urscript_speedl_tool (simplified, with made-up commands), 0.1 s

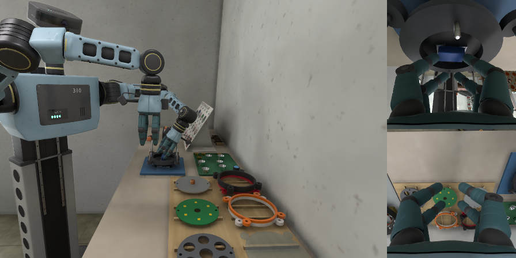R -123 181 620, 0 100 0, -9 0 100, 25, tips 19 -22 130, 19 19 130, -19 19 130, -19 -19 130. L -132 350 969, -52 85 -10, 18 -1 -98, 38, tips 18 27 131, 19 -28 131, -19 -13 128, -19 13 128. Base. Camera 422, 1 23 97, 100 -5 0

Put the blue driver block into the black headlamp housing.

right: speedl(in_tool([0.000, 0.000, 0.000, 0.00, 0.00, 0.00]), a=5)
right: rq_move(187)
right: set_thumb([0.000, 0.000, 0.000])
right: set_index([0.000, 0.000, 0.000])
right: set_middle([0.000, 0.000, 0.000])
right: set_ring([0.000, 0.000, 0.000])
left: speedl(in_tool([0.001, 0.002, 0.009, 0.00, 0.00, 0.00]), a=5)
left: rq_move(201)
left: set_thumb([0.000, 0.000, 0.000])
left: set_index([0.000, 0.000, 0.000])
left: set_middle([0.000, 0.000, 0.000])
left: set_ring([0.000, 0.000, 0.000])
set_base([0.000, 0.000, 0.00])
